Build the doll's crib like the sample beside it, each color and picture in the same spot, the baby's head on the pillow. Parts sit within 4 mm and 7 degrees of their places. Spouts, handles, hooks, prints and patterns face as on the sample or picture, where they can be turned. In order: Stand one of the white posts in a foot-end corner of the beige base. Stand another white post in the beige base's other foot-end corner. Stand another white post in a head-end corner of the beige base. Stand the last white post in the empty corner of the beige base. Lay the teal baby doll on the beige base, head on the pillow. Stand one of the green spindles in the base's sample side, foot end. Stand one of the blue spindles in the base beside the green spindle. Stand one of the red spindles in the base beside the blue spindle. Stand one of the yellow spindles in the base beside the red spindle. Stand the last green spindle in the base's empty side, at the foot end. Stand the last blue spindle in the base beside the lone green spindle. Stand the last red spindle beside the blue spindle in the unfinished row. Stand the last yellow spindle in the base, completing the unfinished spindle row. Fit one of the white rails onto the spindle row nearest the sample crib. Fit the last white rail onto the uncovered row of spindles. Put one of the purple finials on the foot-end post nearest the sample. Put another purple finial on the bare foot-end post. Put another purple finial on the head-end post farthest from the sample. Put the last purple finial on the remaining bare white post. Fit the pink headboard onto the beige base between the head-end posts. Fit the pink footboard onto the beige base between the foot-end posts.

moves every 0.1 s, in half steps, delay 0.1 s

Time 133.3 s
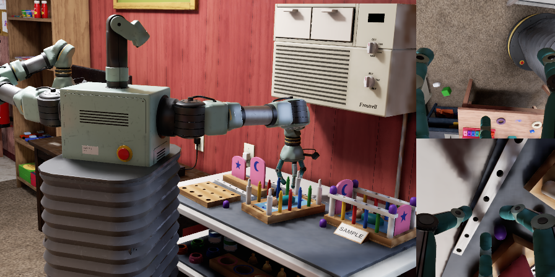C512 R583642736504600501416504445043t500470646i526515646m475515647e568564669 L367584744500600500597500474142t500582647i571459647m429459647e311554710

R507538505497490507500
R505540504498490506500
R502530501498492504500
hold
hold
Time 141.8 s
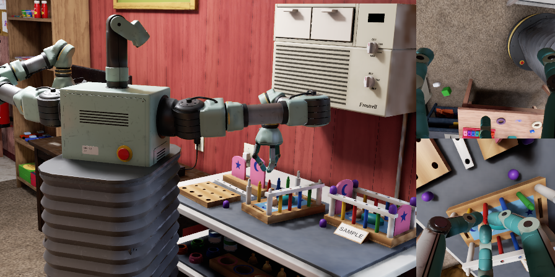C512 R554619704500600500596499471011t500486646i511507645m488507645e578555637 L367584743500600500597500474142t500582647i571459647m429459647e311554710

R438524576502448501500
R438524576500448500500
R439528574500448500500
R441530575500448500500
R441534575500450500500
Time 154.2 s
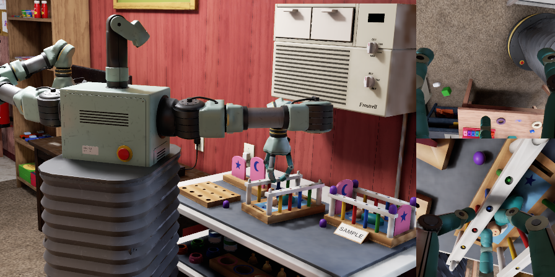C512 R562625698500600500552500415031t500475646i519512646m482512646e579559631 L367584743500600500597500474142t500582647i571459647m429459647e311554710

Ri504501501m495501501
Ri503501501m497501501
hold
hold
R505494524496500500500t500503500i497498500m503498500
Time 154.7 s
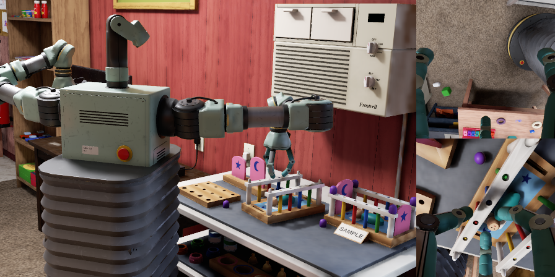C512 R562621698500600500552500415039t500472646i524514646m476514647e579557630 L367584743500600500597500474142t500582647i571459647m429459647e311554710

R514490551492498499500t500504500i496497500m504497500e493476560
R523496581487494501500t500504500e486472598
R529508598481494503500t500501500i498498499m503498499e477480625
R530530595481494505500t500505498i494496497m507496497e472494627
R526552578481498505500t500501500i498499500m502499500
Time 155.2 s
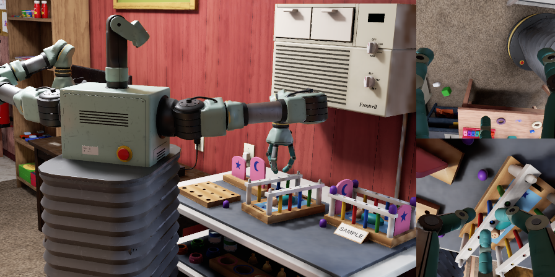C512 R566621709499600492554494416030t500476646i520511646m480511646e577554643 L366584743500600500597500474142t500582647i571459647m429459647e311554710

R518578551481500503500t500504499i495497499m505497499
R508596527485500500500t500504499i494497498m505497498
R503598510488500497500t500499501i503502501m497502501
R499586502
R498558499
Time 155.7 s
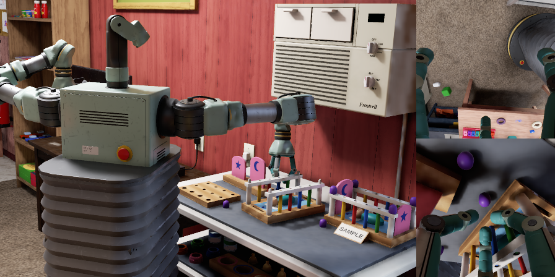C512 R569636717497598481555486417022t500479646i516509645m484509645e572559661 L367584744500600500597500474142t500582647i571459647m429459647e311554710

hold
hold
hold
hold
hold
R498516499
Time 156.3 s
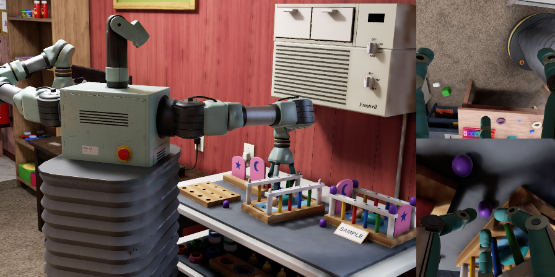C512 R569642717498598480555485418029t500477646i520511646m480511646e571563663 L367584743500600500597500474142t500582647i571459647m429459647e311554710

R499528497
R499538497
R498538499
R498528499
hold
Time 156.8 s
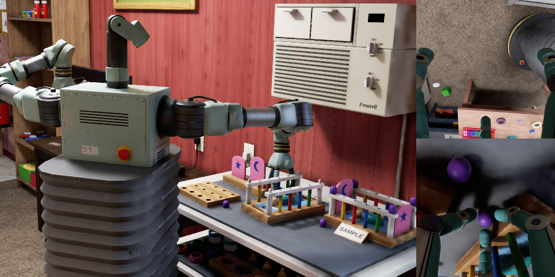C512 R569647717498598480555485418029t500477647i520511646m480511646e571565663 L367584743500600500597500474142t500582647i571459647m429459647e311554710

hold
hold
hold
R500502500t500504500i497498500m503498500
R500504500t500505500i496498500m504498500
Rt500505500i496498500m504498500
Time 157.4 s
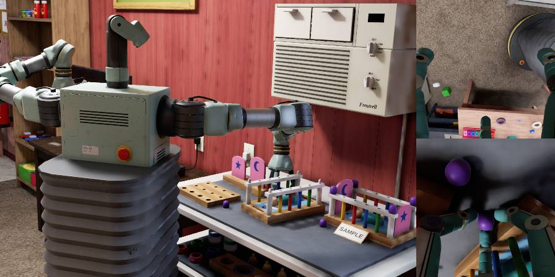C512 R569648717498598480554485418026t500479647i519511646m482511647e571566663 L367584744500600500597500474142t500582647i571459647m429459647e311554710

Rt500505500i496498500m504498500
Rt500505500i496498500m504497500
R498496499t500499500i498499500m500499500
R498476499t500505497i493496496m507495496
R500450500499500497500t500511494i486492492m515491491
R499412502498500495500t500516492i482489489m520489488
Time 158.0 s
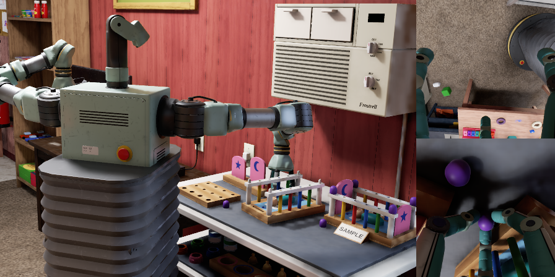C512 R569648717498598480554485418020t500482647i515509647m484509647e571566664 L367584743500600500597500474142t500582647i571459647m429459647e311554710

R502384501498498495500m519490489
R506376492498492495500
R516382476499484493500
R535404452498474495500t500510496i488494494m512493494
R554426431499468497500
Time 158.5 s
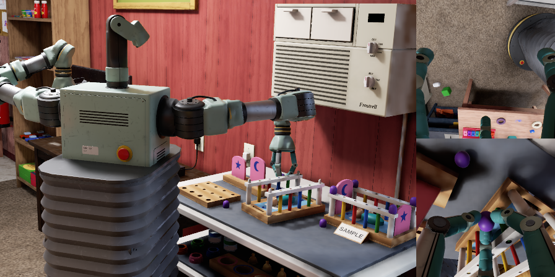C512 R570628717502598480557482420016t500484646i515508646m486508646e572555661 L367584744500600500597500474142t500582647i571459647m429459647e311554710

R576450415499464502500
R592466404500460504500t500510495
R602480399500460506500
R603488402500460506500
R588502417498466504500
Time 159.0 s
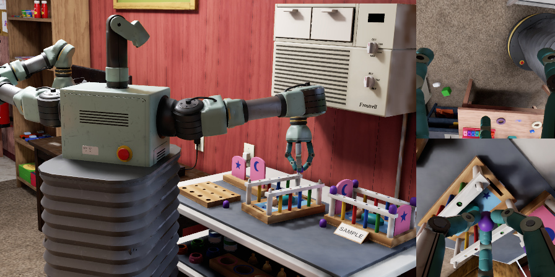C512 R585617701506598481574483435017t500484646i515508646m486509646e576550643 L367584743500600500597500474142t500582647i571459647m429459647e311554710

R568512435498472504500
R540514460
R522510479
hold
R501502498
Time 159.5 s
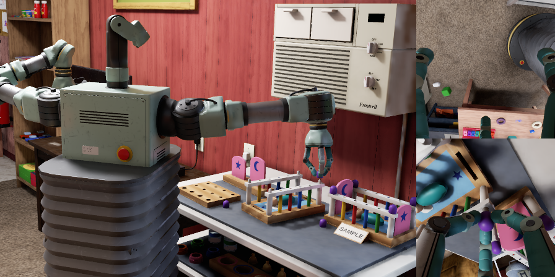C512 R598618689506598482585485449017t500484646i514508646m486509646e578552633 L367584743500600500597500474142t500582647i571459647m429459647e311554710

hold
hold
R496504500t500515492i482490489m518489489
R496506500499500502500t500517491i479489487m521488487
R496510500
R496512498m521487486
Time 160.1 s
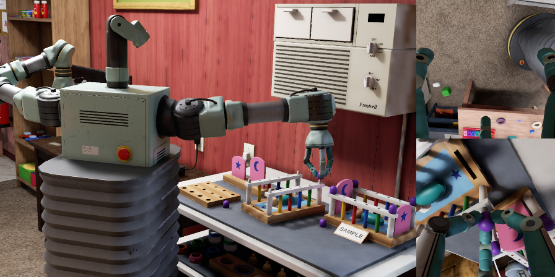C512 R599619689506598481585485449016t500485646i514508646m486509646e578552632 L367584743500600500597500474142t500582647i571459647m429459647e311554710

R499518497
R499520497
R499524497
R500526496t500518490i478488485m522487485
R500526496t500520489i475486483m525486483
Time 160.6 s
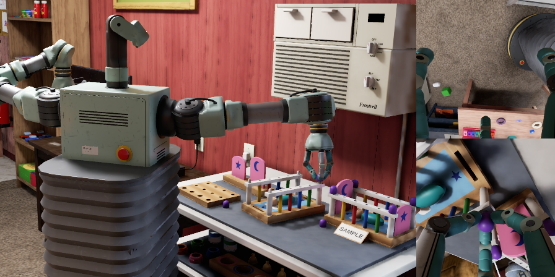C512 R598621689506598481585486450016t500485646i514508646m486508646e578553633 L366584743500600500597500474142t500582647i571459647m429459647e311554710

Rt500522487i473485480m528484480
Rt500523486i472484480m529483479
hold
hold
hold
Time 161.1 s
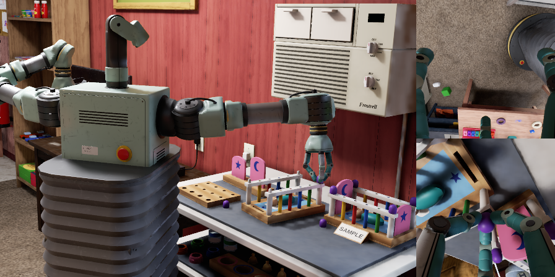C512 R598623689506598482585486450015t500486645i513508645m486508646e578554633 L366584743500600500597500474142t500582647i571459647m429459647e311554710

R500516496i472484479m530483478
R500520496
R500522496
R502522496
hold
hold
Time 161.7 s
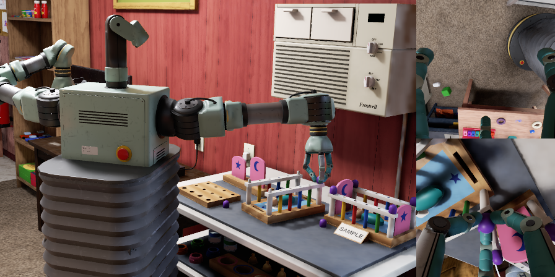C512 R598623689506598482585486449015t500486645i513507645m486509646e578554633 L366584743500600500597500474142t500582647i571459647m429459647e311554710

R500514496
R499508497
R499506497497500501500
hold
hold
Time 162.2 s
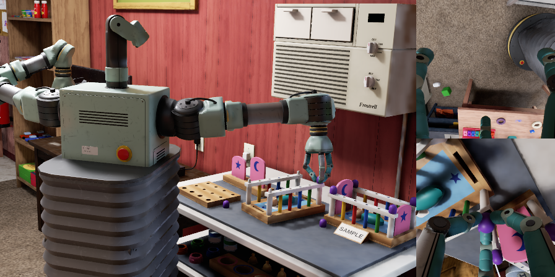C512 R598623689505598482585486449015t500486645i513507645m486509646e578554633 L367584743500600500597500474142t500582647i571459647m429459647e311554710

hold
R498504499t500517490i478487485m524486484
R498500499t500506497i492495496m509495496
Rt500499500i501500500m499500500
R497500501t500498500i501501500m498501500
R497500501t500497500i502502500m498501500
R497496501t500497500i503502500m497502500
R494478504t500494501i506503501m495502500
